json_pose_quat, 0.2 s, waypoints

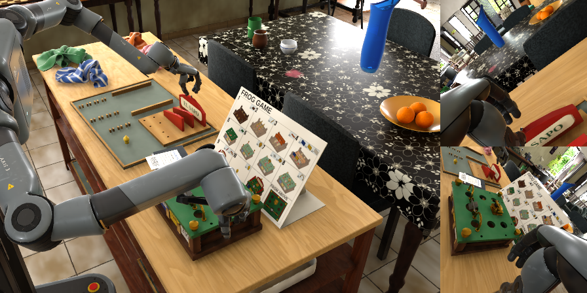R 553 -435 243, 0 0 -100, 54 84 0, 33, tips 16 22 123, 26 71 124, 6 71 124, -13 40 67. L 663 416 143, 6 2 -100, -95 -30 -7, 21, tips 17 -28 123, 25 -65 125, 6 -65 124, -13 -41 66. Base. Camera 326 -1125 983, 23 78 -58, 96 -29 -1
{"right": {"position": [0.553, -0.435, 0.243], "rotation": [0.000, -0.281, -0.960, -0.002], "gripper": 0.033, "thumb": [0.016, 0.022, 0.123], "index": [0.026, 0.071, 0.124], "middle": [0.006, 0.071, 0.124], "ring": [-0.013, 0.040, 0.067]}, "left": {"position": [0.663, 0.416, 0.143], "rotation": [0.028, -0.806, 0.591, -0.019], "gripper": 0.021, "thumb": [0.017, -0.028, 0.123], "index": [0.025, -0.065, 0.125], "middle": [0.006, -0.065, 0.124], "ring": [-0.013, -0.041, 0.066]}, "base": [0.000, 0.000, 0.000]}

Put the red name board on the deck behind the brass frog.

{"right": {"position": [0.553, -0.435, 0.242], "index": [0.026, 0.072, 0.124], "ring": [-0.013, 0.040, 0.066]}, "left": {"position": [0.663, 0.417, 0.127], "rotation": [0.033, -0.806, 0.591, -0.021], "gripper": 0.022, "thumb": [0.017, -0.027, 0.123]}}
